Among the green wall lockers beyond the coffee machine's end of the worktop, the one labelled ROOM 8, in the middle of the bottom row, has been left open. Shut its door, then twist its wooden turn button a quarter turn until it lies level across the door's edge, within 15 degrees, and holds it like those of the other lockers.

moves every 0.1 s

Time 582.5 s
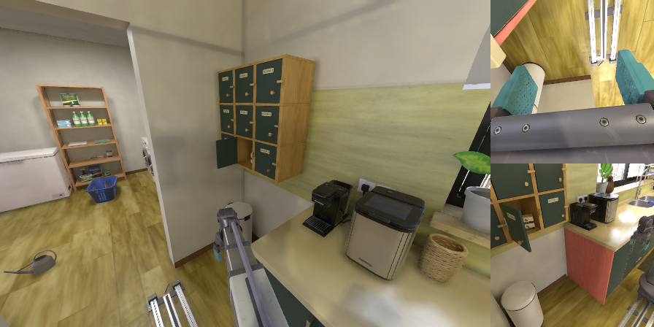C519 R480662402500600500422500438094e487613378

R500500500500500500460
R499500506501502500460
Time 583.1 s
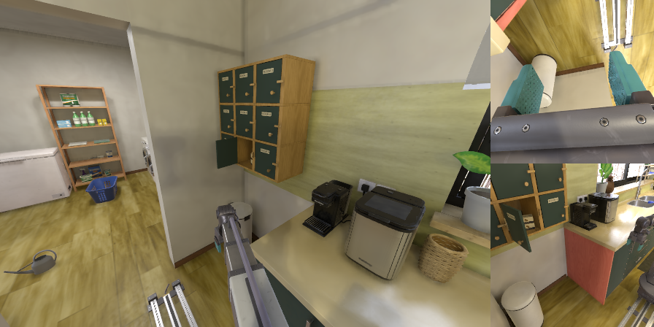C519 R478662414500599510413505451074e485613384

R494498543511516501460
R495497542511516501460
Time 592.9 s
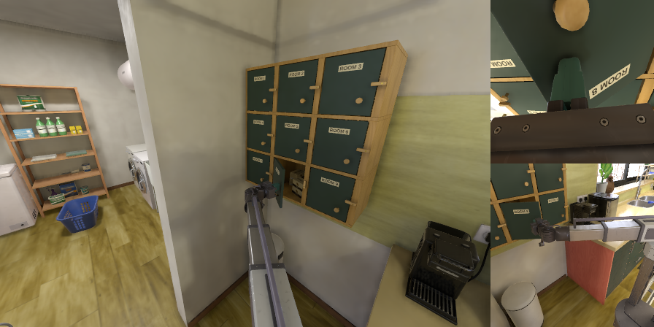C519 R550613472581501558442500581000e509613419

R541500503500494500500
R540500507501494500500
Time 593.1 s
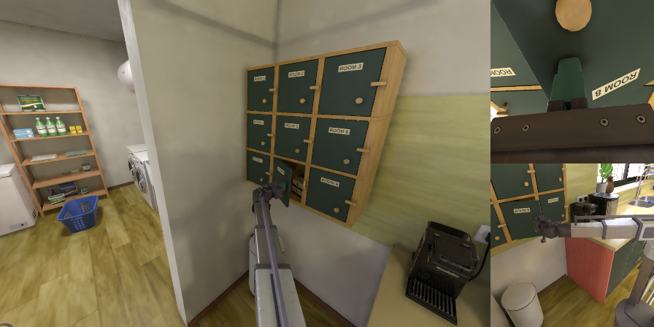C519 R558613473579501562438500579000e518613418

R539500511501494500500
R536501513500495500500
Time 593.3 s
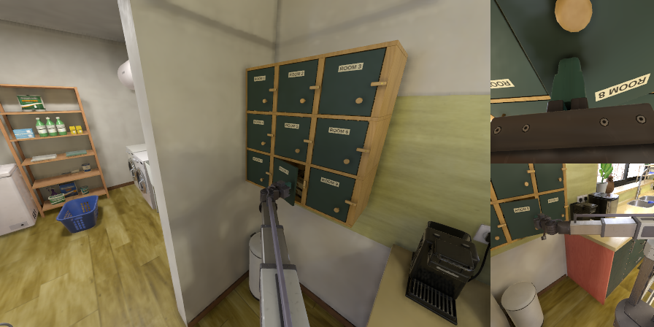C519 R565613474577500564436500577000e526613418

R531501514500496500500
R524500513
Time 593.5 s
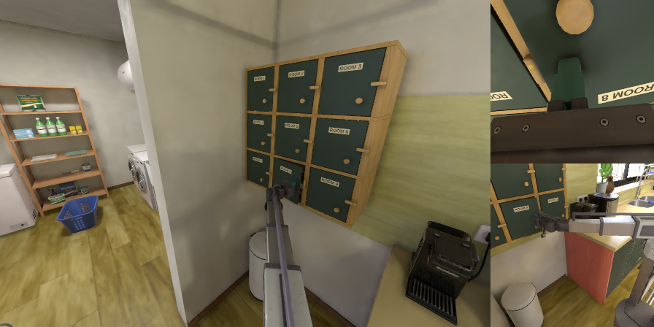C519 R573614478574501567433500574000e532613420

R518500511500498499500
R513500509
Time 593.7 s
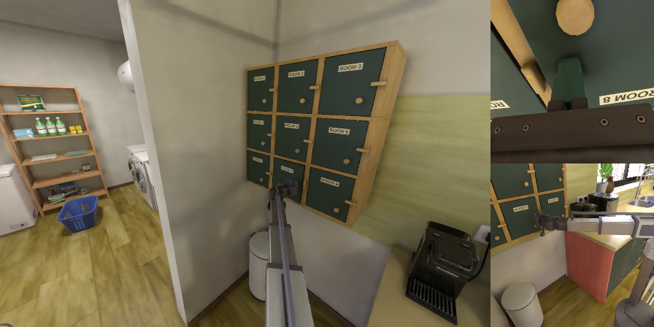C519 R576613480573501568432500573000e536613422

R509500507
R507501506
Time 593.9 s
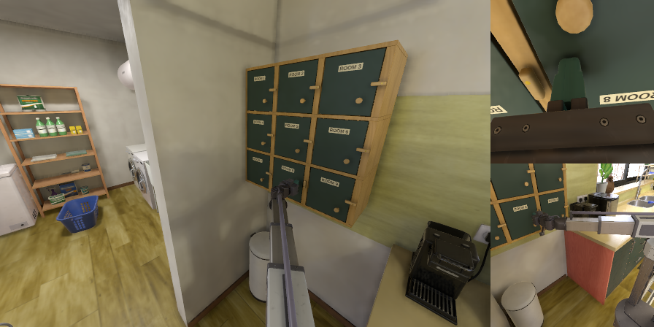C519 R578613482573500568432500573000e538613424

R505501505
R503500502
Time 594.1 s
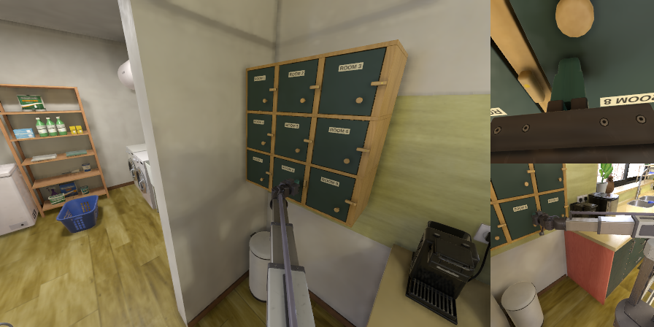C519 R578613482573500568432500573000e539613425

hold
hold
R499500497500500501532
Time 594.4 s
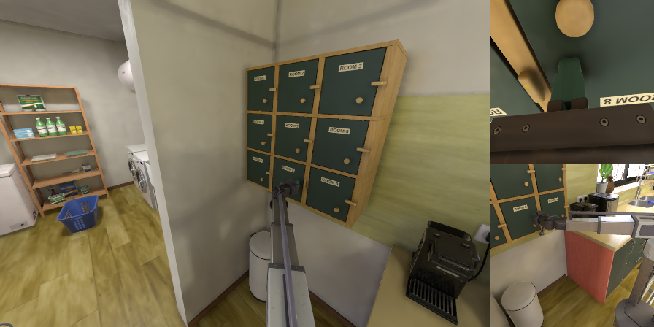C519 R578613482573500568432500573000e539613424

R495500491
R494500484
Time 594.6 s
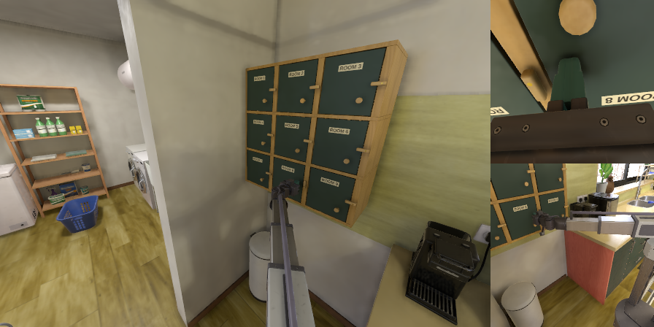C519 R577614480573501568432500573000e538613422

R497500481
R503501482
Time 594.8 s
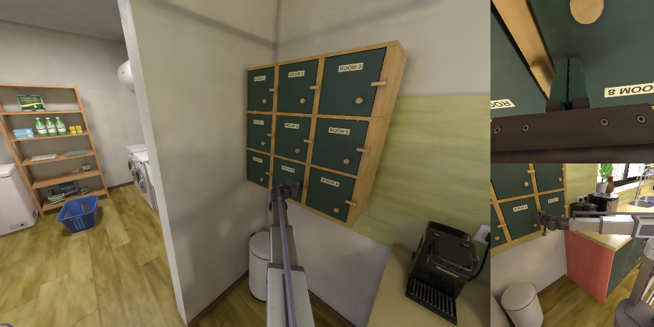C519 R577613477573501568432500573005e538613419

R508501483
R512501486
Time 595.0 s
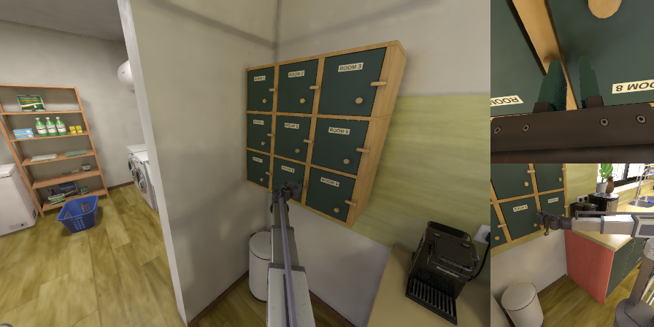C519 R578614473573501568432500573023e539613415

R514501489
R513501496
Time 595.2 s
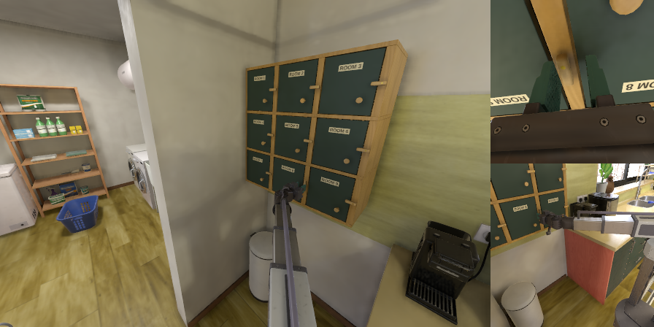C519 R581613471573501568432500573032e541613413

R512500502
R510500506
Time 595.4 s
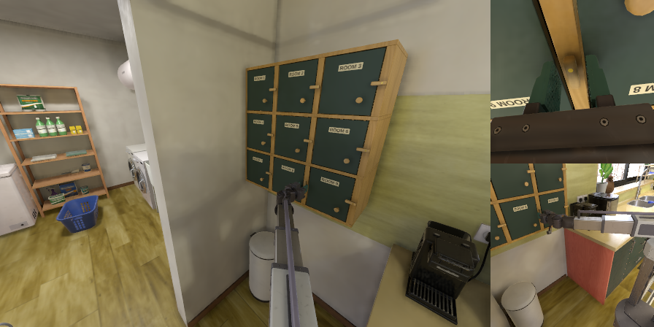C519 R583613471573501568432500573032e543613413

R508500506
R504500504
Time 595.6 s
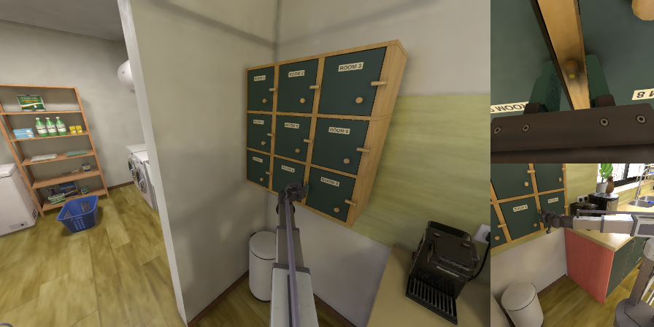C519 R585614472573501568432500573032e545613414

hold
R500500500499500500468
hold
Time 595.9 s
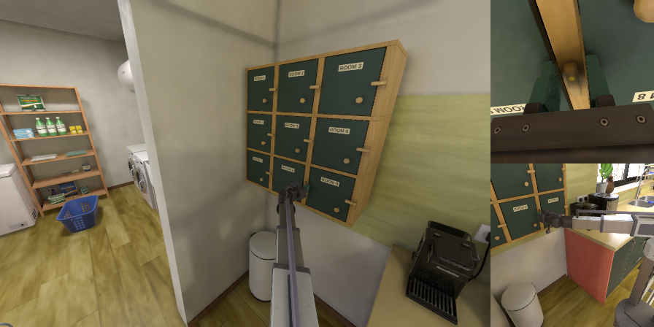C519 R586614472573501568432500573032e545613415

hold
hold
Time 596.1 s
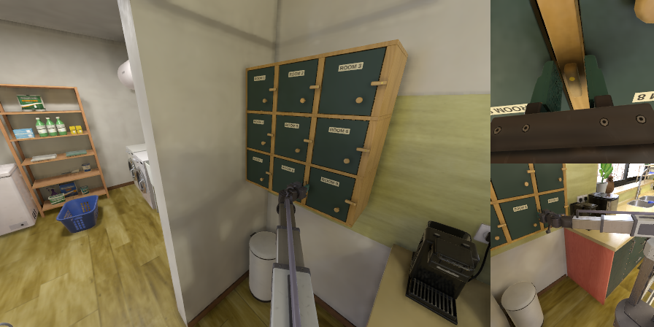C519 R586614472573501568432500573025e545613415

hold
hold
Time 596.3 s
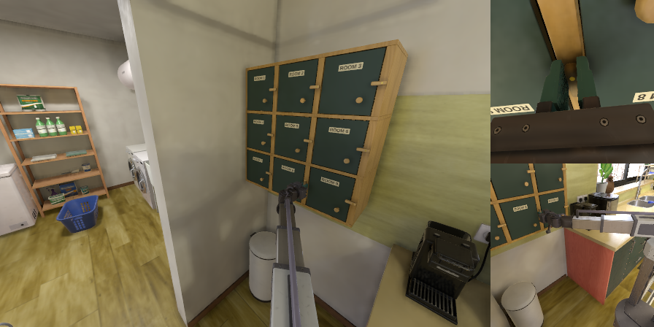C519 R586614472573501568432500573014e545613415

hold
hold
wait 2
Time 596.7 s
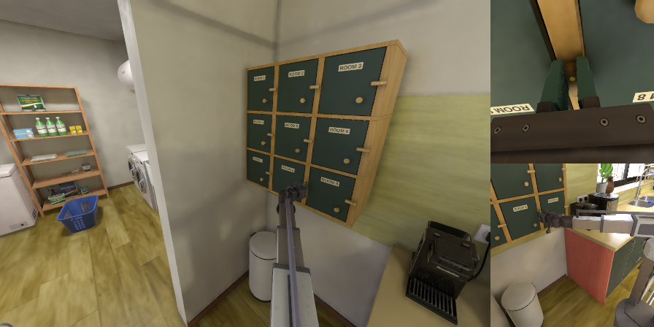C519 R586614472573501568432500573014e545613415

R500500500493499494500
R500500500485499486500
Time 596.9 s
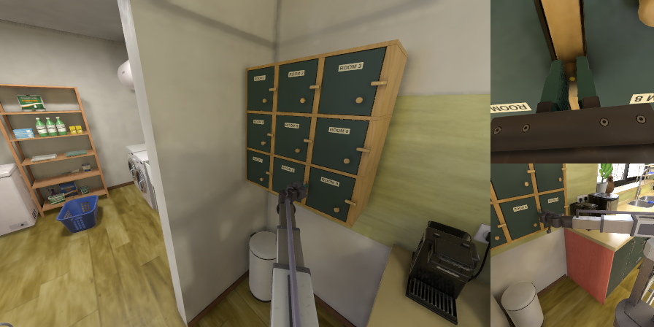C519 R586614472573501568432509573014e545613415

R500500500474499476500
R500500500466499468500
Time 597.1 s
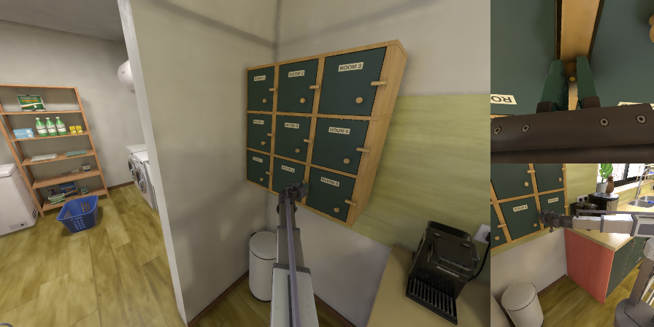C519 R586614472573501568436536568014e545613415

R500500500461499464500
R500500500459499462500
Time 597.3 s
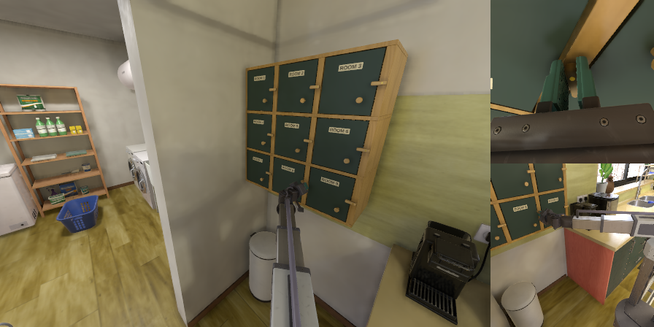C519 R586614472573501568450569553014e545613414

R500500500459499463500
R499500500461499464500
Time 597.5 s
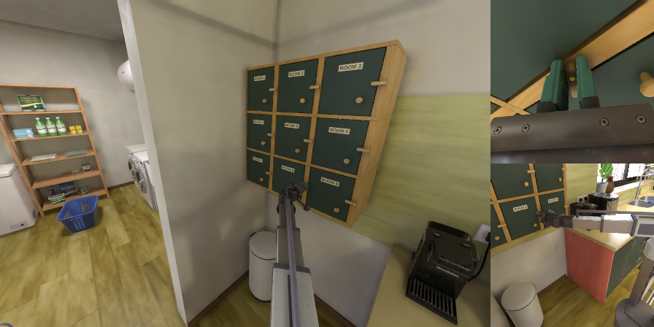C519 R586614472573501568466587536014e545613414

R499501500467499469500
R499501500475499476500
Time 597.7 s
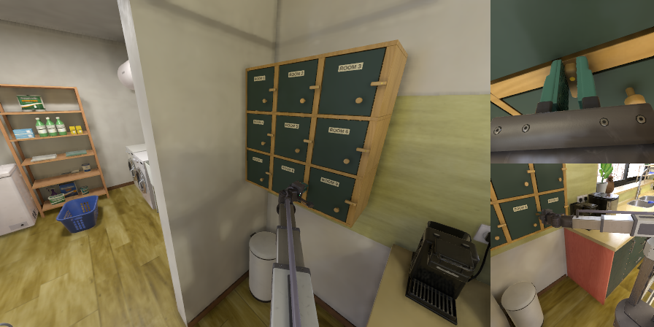C519 R586614472573501568487598512014e545613415

R499501500485499486500
hold
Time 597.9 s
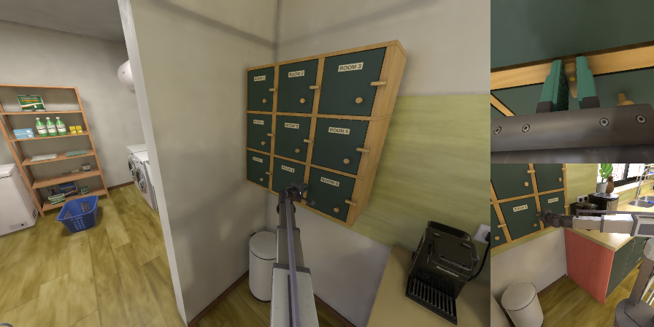C519 R586613473573501568499600499014e545613415

hold
hold
R500501501500500500500
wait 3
R500501501500500500516
hold
hold
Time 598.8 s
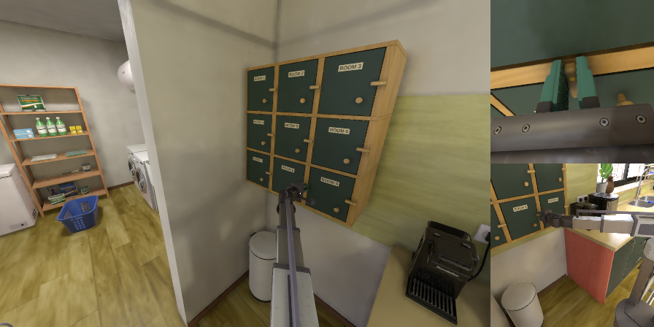C519 R586613473573501568500600499014e545613415

hold
hold
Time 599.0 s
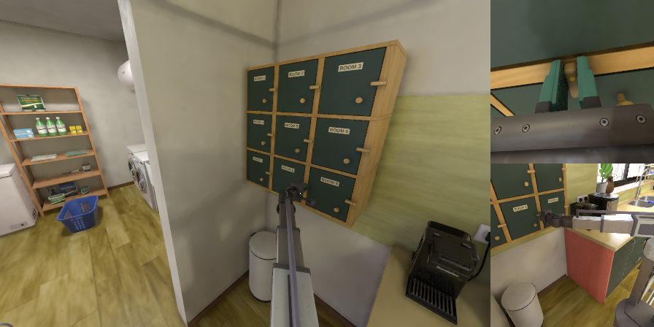C519 R586614473573501568500600499020e545613415

R500500500
hold
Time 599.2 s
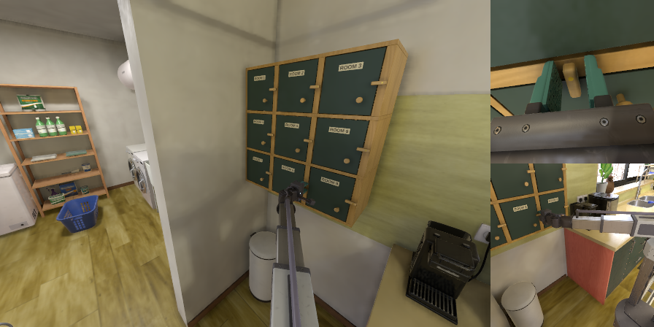C519 R586614473573501568500600499030e545613415

hold
R498500498
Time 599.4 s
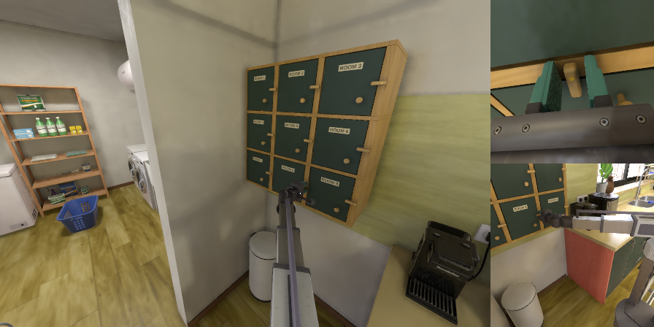C519 R586614472573501568500600499030e545613415

R493500493
R486500487
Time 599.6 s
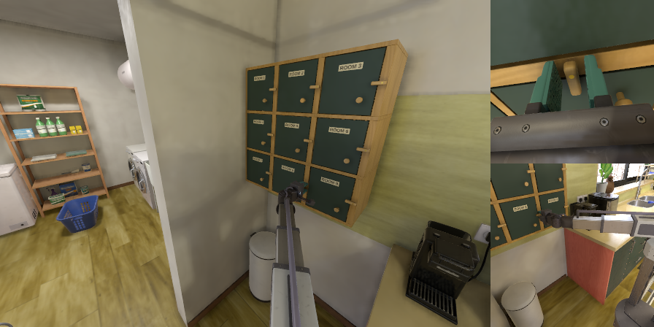C519 R585614471573501568500600499030e544613414

R477500479
R471500473
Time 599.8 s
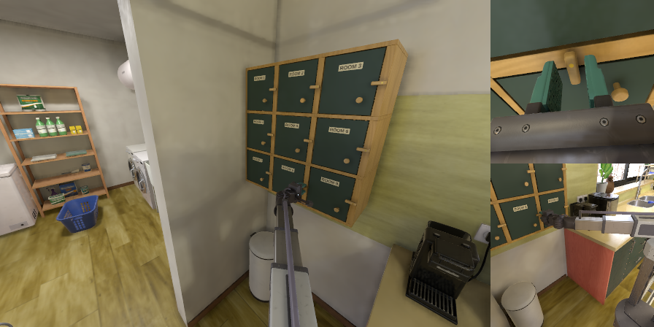C519 R580614467573501568500600499030e540613409

R469500471
R472500474
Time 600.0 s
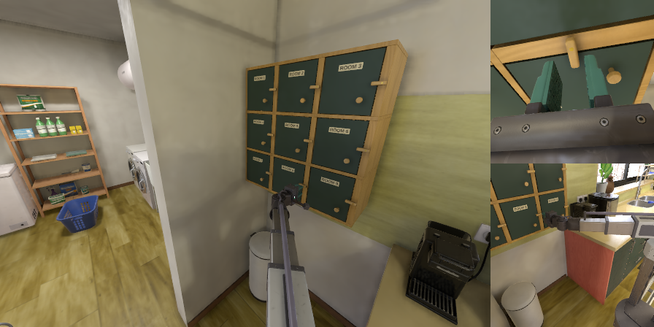C519 R574614461573501568500600499030e535613403

R479501480
R487500488
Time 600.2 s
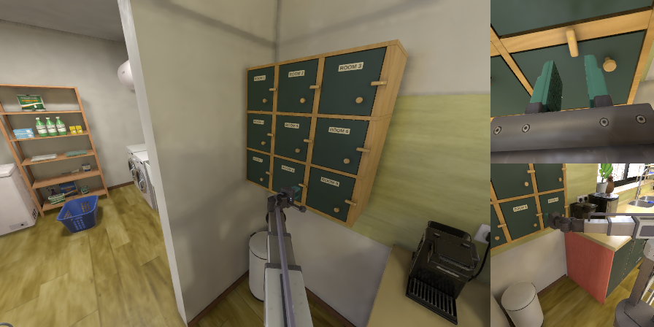C519 R569614457573501568499600499030e531613399

R495500495
hold
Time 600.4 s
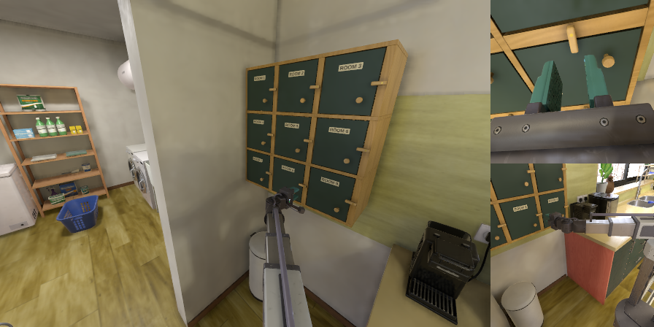C519 R567614455573501568500600499030e529613397

hold
hold
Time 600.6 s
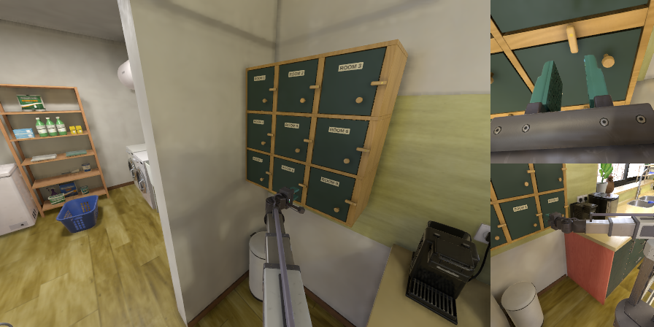C519 R567614455573501568500600499030e529613397

hold
hold
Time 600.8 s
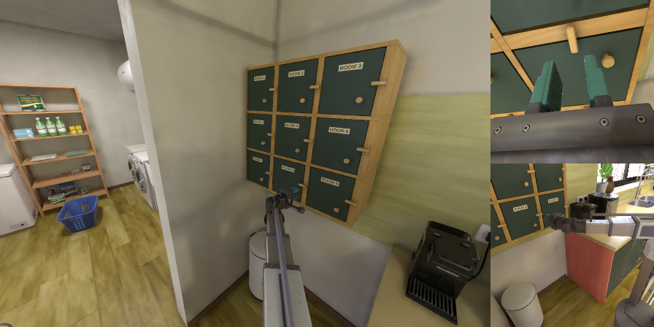C519 R567614455573501568500600499030e529613397

hold
hold
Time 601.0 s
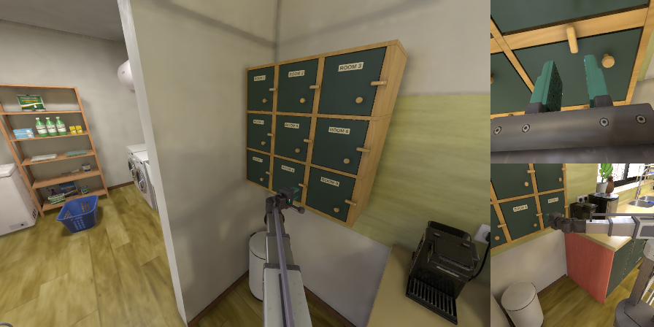C519 R567614455573501568500600499030e529613397

hold
hold
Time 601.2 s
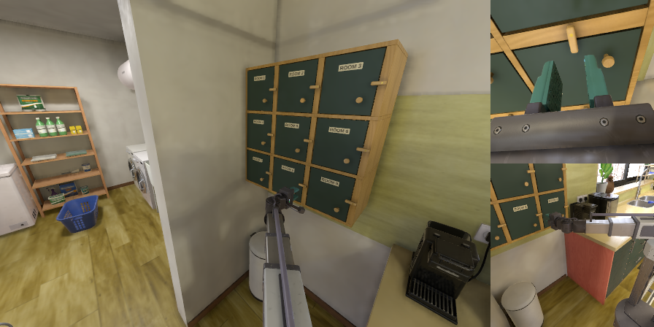C519 R567614455573501568500600499030e529613397

done
